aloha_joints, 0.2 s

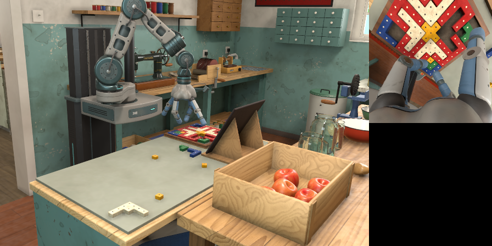R joints 55 -105 15 126 0 39 139, 357 99 89, 0 0 -100, 1 -100 0, 23, tips 0 -22 157, 113 0 147, 0 21 157, -112 0 148. Torso joints 590. Base. Camera 1306 -1052 507, -61 74 -28, 77 64 3
[0.966, -1.831, 0.258, 2.200, 0.005, 0.682, 2.425, 0.15, 0.000, -0.022, 0.157, 0.113, 0.000, 0.147, 0.000, 0.021, 0.157, -0.112, 0.000, 0.148, 0.590, 0.000, 0.000, 0.000]

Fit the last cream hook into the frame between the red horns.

[0.962, -1.828, 0.228, 2.192, 0.005, 0.724, 2.426, 0.15, 0.000, -0.021, 0.158, 0.119, 0.000, 0.142, 0.000, 0.022, 0.158, -0.123, 0.000, 0.139, 0.590, 0.000, 0.000, 0.000]
